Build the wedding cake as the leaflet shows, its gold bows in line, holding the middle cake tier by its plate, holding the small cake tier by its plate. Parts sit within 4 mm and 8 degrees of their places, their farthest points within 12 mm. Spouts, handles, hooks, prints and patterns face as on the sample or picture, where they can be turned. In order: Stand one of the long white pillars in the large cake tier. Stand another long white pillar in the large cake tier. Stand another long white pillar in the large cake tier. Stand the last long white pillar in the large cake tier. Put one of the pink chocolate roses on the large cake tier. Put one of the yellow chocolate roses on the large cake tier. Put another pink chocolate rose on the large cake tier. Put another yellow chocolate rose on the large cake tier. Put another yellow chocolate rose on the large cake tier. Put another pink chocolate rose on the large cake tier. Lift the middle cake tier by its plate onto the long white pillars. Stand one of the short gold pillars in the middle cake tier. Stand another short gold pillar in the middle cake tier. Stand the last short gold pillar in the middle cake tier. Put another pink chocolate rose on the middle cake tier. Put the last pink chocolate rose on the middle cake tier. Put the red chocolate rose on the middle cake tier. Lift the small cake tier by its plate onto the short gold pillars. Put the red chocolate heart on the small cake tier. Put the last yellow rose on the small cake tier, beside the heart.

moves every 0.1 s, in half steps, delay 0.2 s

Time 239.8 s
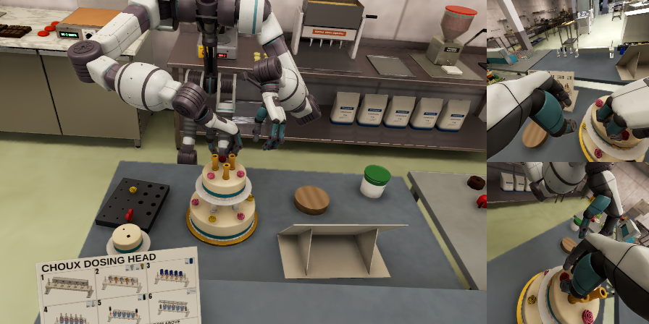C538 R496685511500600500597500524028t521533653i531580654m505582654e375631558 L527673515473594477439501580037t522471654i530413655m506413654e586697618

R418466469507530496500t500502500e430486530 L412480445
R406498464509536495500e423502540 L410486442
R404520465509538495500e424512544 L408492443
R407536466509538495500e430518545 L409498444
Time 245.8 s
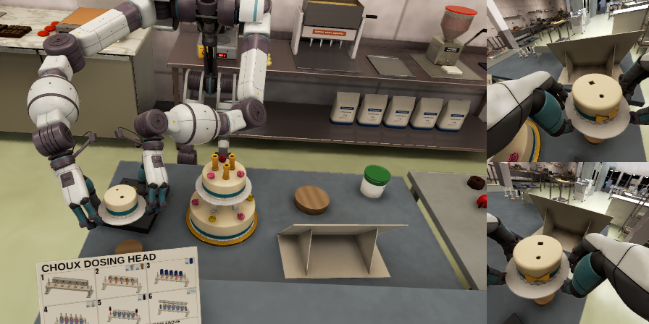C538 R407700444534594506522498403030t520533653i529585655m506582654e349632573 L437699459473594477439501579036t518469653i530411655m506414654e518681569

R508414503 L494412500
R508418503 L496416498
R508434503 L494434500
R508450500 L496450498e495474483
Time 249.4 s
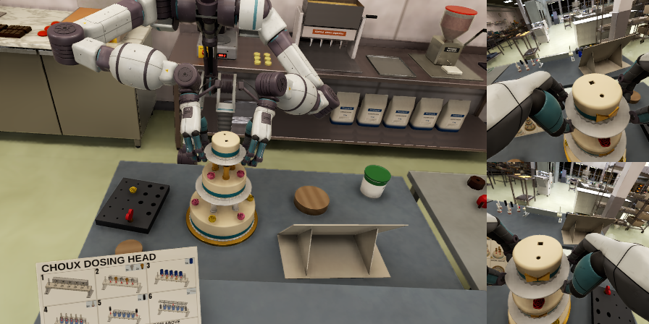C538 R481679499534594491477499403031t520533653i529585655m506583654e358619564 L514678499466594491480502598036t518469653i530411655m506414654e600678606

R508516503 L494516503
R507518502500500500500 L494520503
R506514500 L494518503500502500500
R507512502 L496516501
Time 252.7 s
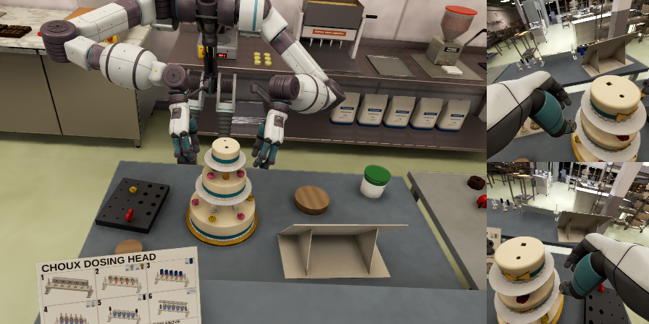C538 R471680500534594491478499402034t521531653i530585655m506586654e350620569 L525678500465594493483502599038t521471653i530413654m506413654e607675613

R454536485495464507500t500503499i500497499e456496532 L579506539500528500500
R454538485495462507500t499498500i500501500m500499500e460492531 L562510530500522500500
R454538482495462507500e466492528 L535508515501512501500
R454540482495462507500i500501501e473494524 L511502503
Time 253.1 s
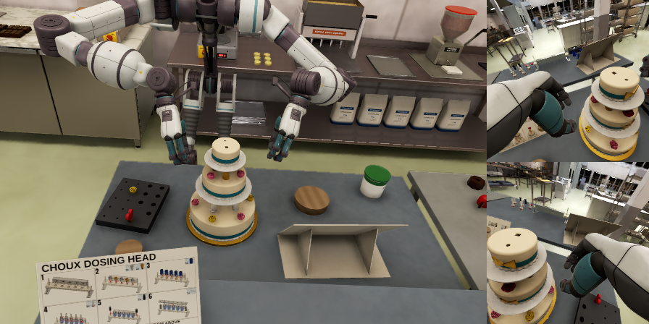C538 R463683497530595496500495400027t522535653i530582654m506584654e343617574 L539676507465594498501502600038t521471653i530412654m506413654e619665623

R454542482495462507500e479492519
R456542484495462507500e482486513
R460542485495462507500e488482508
R460542485495462507500e494482503
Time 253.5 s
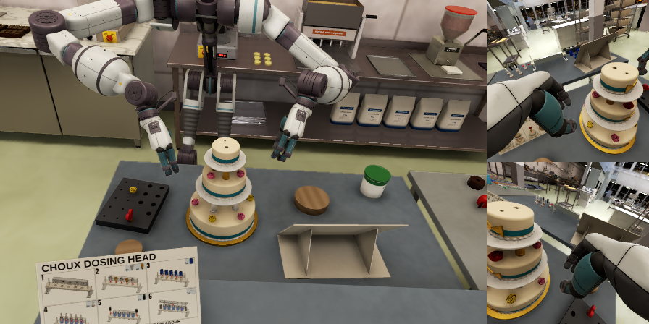C538 R453692494525597500529493405030t521533653i530583655m506583654e337615579 L541677508465594500504501600038t521471653i530412654m506413654e622662627

R458538484495462507500e500480500
R457542485495464507500e503488497
R458538484495464507500e503502497
R460542485495464507500
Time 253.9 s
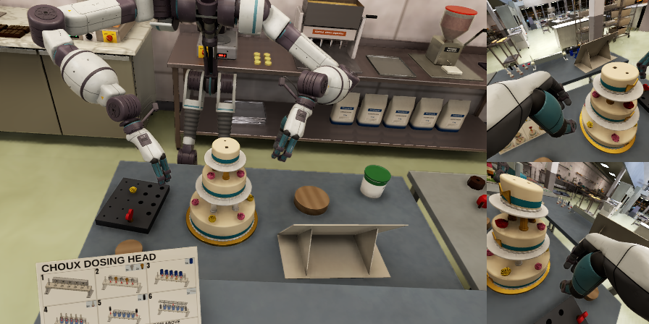C538 R444701491520598503555492417030t521533653i530583655m506583654e336611579 L542677508465594500504501600038t521471653i530412654m506413654e622663627

R460542485495462507500
R458542487495462507500
R460544488495462507500
R461542487494462508500
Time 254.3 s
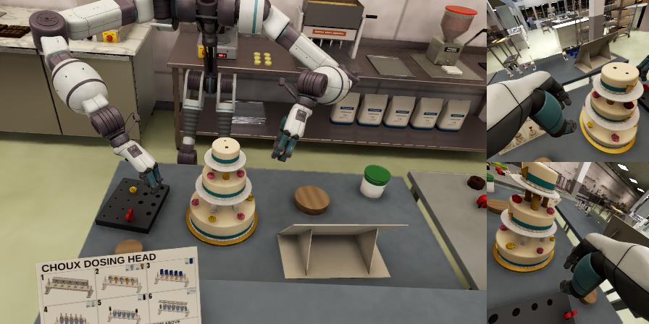C538 R435709488514599504575492435030t521533653i530583655m506583654e336616580 L542677508465594500504501600038t521471653i530412654m506413654e622663627

R461542487495462510500
R460542485495462510500
R460544485494462508500e526532487
R460544488495464507500e529526484
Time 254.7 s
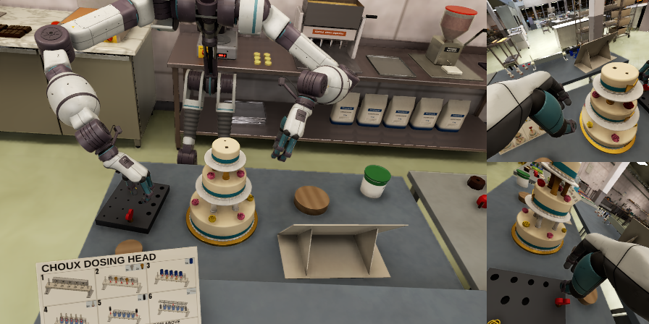C538 R426719485507600503591495458030t521533653i530583655m506583654e338628580 L542677508465594500504501600038t521471653i530412654m506413654e622663627

R467536490495468507500
R472528490497476506500
R486516494498486504500
hold
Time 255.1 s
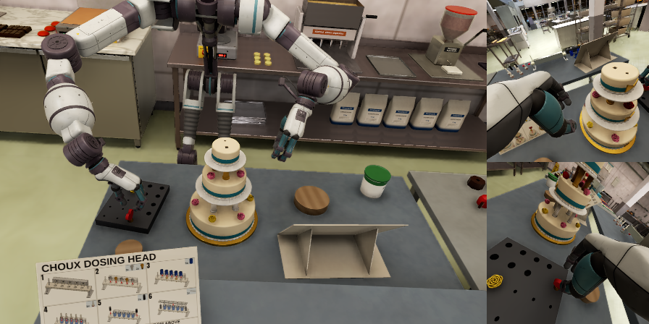C538 R418727482502600501598498483030t521533653i530583655m506583654e344635577 L542677508465594500504501600038t521471653i530412654m506413654e622662627

R500498500
hold
hold
hold
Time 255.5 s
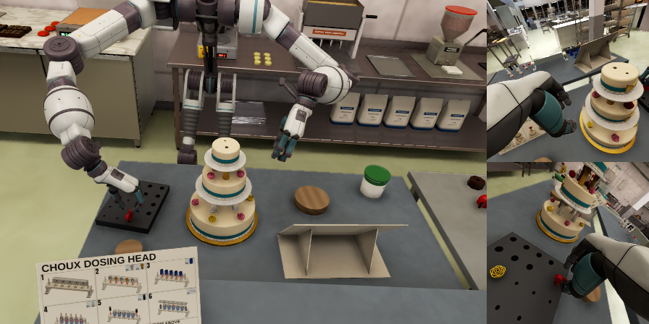C538 R417728482501600500599499486030t521533653i530583655m506583654e346636576 L542677508465594500504501600038t521471653i530412654m506413654e622662627

R500500497
R500502497
hold
hold
hold
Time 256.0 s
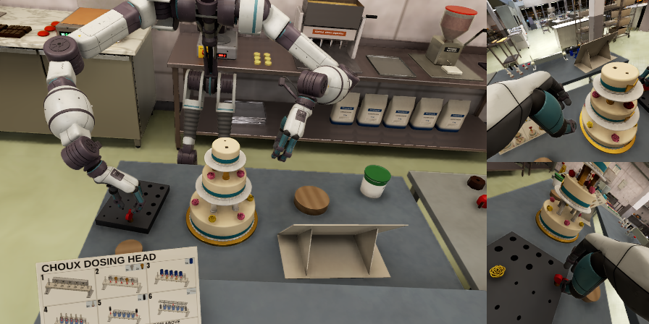C538 R416728481500600500599500486030t521533653i530583655m506583654e346636576 L542677508465594500504501600038t521471653i530412654m506413654e622662627

R500522500
R500544500
R500552500
R499540499e512516495
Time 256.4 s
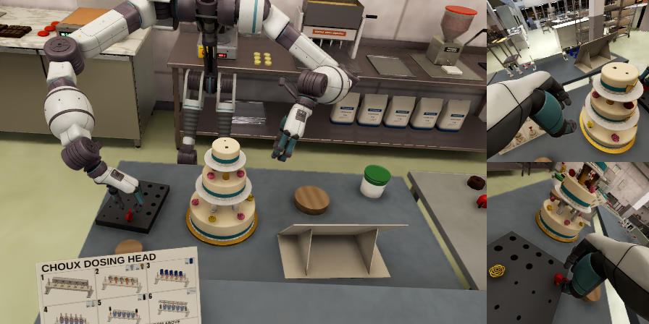C538 R416730481500600500599500486030t521533653i530583655m506583654e347637576 L542677508465594500504501600038t521471653i530412654m506413654e622662627

R500522500
hold
hold
hold
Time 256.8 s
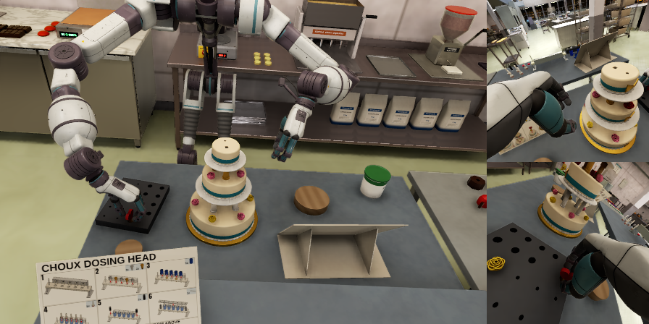C538 R416739481500600501599500486030t521533653i530583655m506583654e349642575 L542677508465594500504501600038t521471653i530412654m506413654e622663627

hold
hold
Rt500503500i500495499m500497500
Rt500504500i500494499m500495500
Ri500495500
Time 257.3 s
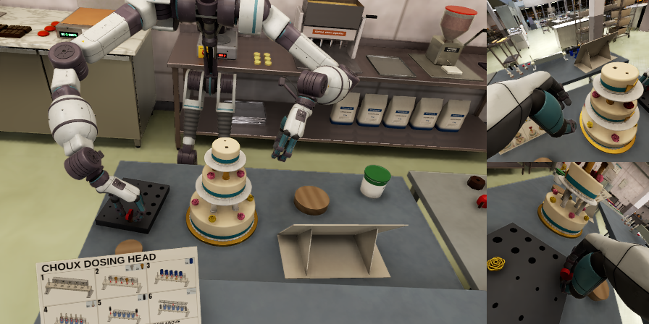C538 R416739481500600500599500486030t521533653i530583655m506583654e349642575 L542677508465594500504501600038t521471653i530412654m506413654e622663627

Rt500503500i500496500m500495500
Rt500503500i500496500m500495500
Rt500503500i500495500m500495500
Rt500503500i500496500m500495500
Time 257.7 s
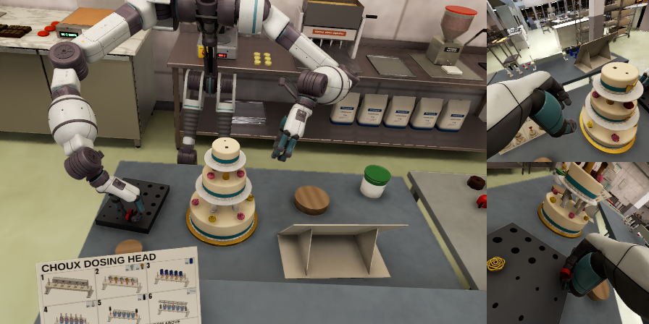C538 R416738481500600500599500486020t521537653i530577654m506578654e349642575 L542677508465594500504501600038t521471653i530412654m506413654e622663627

Rt500503500i500496500m500495500
Rt500503500i500495500m500495500
Rt500504500i500495500m500495500
Rt500499500i500499500m500499500
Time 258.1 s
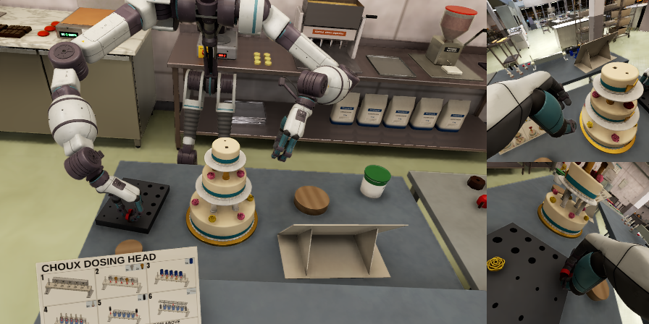C538 R416738481500600500599500486010t522541653i530571654m506572655e349642575 L542677508465594500504501600038t521471653i530412654m506413654e622663627

Rt500504499i500498499m500499499
Rt501509497i500496497m500498498
Rt501512496i500494497m500497498
R500488500t501511497
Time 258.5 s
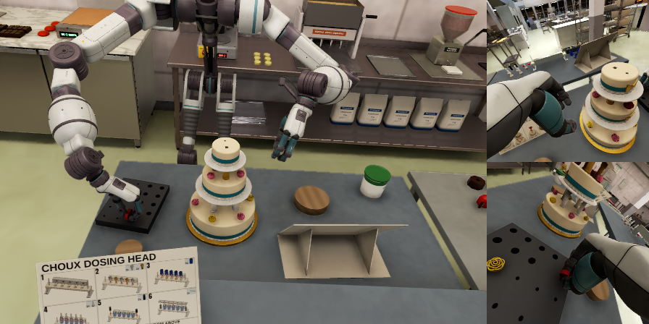C538 R417738481500600500599500486008t522541653i530569655m506569655e349642575 L542677508465594500504501600038t521471653i530412654m506413654e622663627

R500464500i500493498m500496499
R501434499500508500500
R506410500500520500500e461442511
R511400503500526500500e458430513
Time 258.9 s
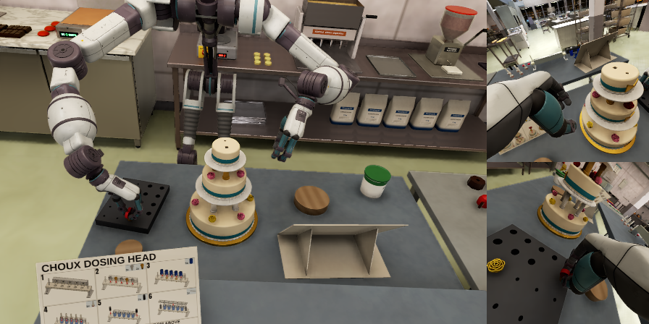C538 R417737482500600500599500486005t522543652i530569654m506569654e348640576 L542677508465594500504501600038t521471653i530412654m506413654e622663627

R518396505500528500500e463430512
R528402504501528499500e471434510
R537404505501528499500
R545406505500530500500
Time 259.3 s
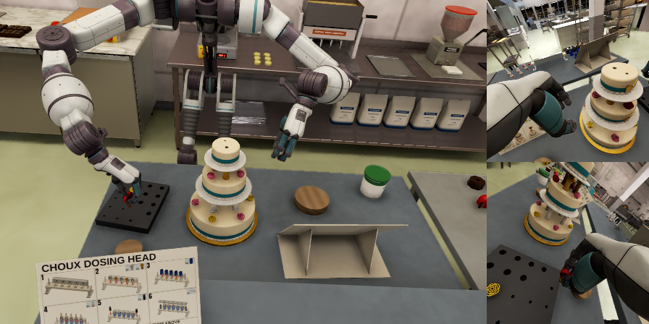C538 R419715482500600500595500469005t522543653i530569654m506569655e340626578 L542677508465594500504501600038t521471653i530412654m506413654e622662627

R553408508500530500500
R559414509501528499500e505428490
R565418509501528499500
R570422509500528500500
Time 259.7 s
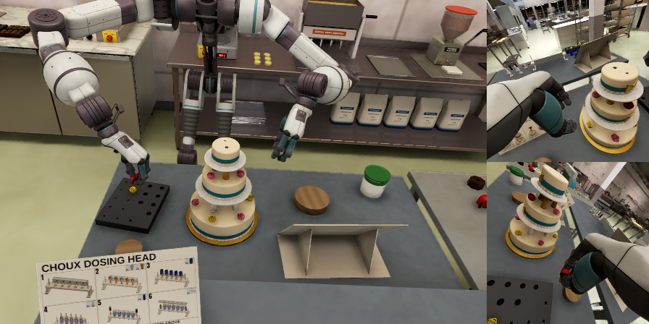C538 R428695483500600500586500449005t522543653i530569654m506569655e336612579 L542677508465594500504501600038t521471653i530412654m506413654e622663627

R574426511500528500500
R577432511500530500500e535436476
R581436513500530500500e545436473
R586438511500530500500e550444471
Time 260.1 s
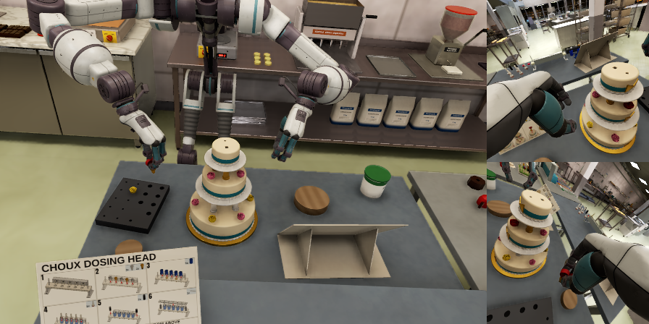C538 R443678485501600500574500433005t522543653i530569654m506569655e340598575 L542677508465594500504501600038t521471653i530412654m506413654e622663627

R587440513500528500500e554452470
R588448514500528500500e560460468
R589444512500530500500e570456467
R590448513500530500500e574456468
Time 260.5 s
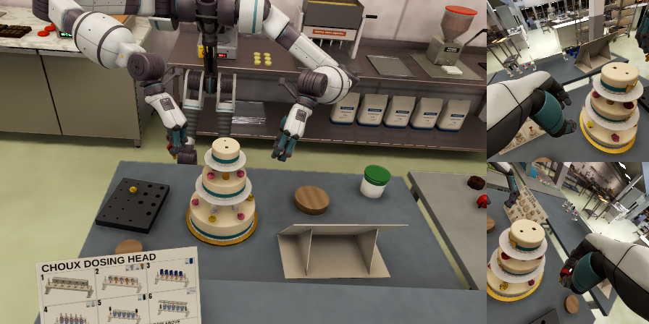C538 R461665488501600501558500418005t522543653i530569654m506569655e351586569 L542677508465594500504501600038t521471653i530412654m506413654e622663627

R593450513500528500500e584458467
R593454513500528500500e588462469
R596460513500528500500e593460472
R584478513500526500500e588474475
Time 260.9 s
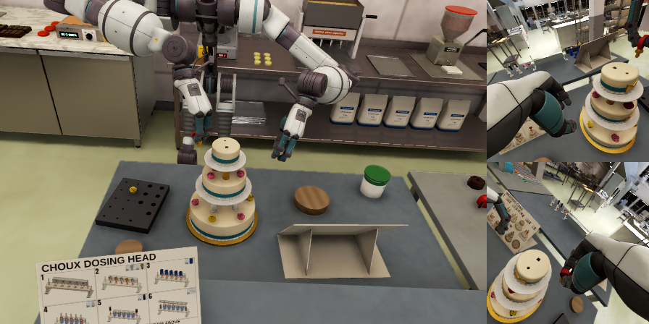C538 R480653490501600501539500408005t522543653i530569654m506569655e367576563 L542677508465594500504501600038t521471653i530412654m506413654e622663627

R563502510499522501500e570490480
R537514505499514501500
R513510502
R500502500
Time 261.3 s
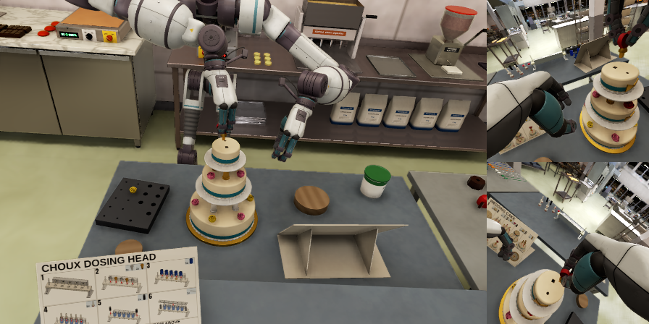C538 R498648493501600501520501402005t522543653i530569654m506569655e385571557 L542677508465594500504501600038t521471653i530412654m506413654e622663627

hold
hold
hold
hold
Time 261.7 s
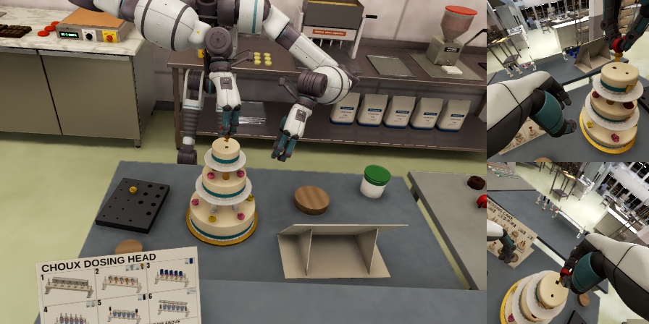C538 R500650493500600500518500402005t522543653i530569654m506569655e387571556 L541677508465594500504501600038t521471653i530412654m506413654e622663627

R503502500
hold
R500500500t500510497m501496497
hold
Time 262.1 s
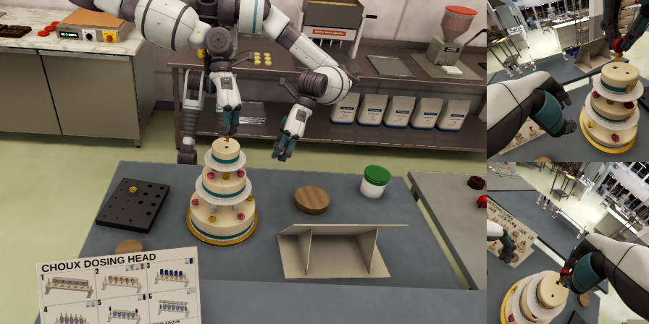C538 R500650493500600500518500402005t522543653i530569654m506569655e387571556 L542677508465594500504501600038t521471653i530412654m506413654e622663627

hold
R499516499
R499530496
R499532496500498500500
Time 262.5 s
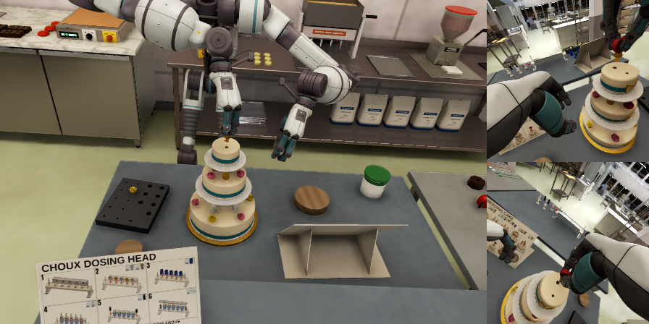C538 R500650493500600500518500402005t522543653i530569654m506569654e387571556 L542677508465594500504501600038t521471653i530412654m506413654e622663627

R500524497
R500518500
R501512501
hold
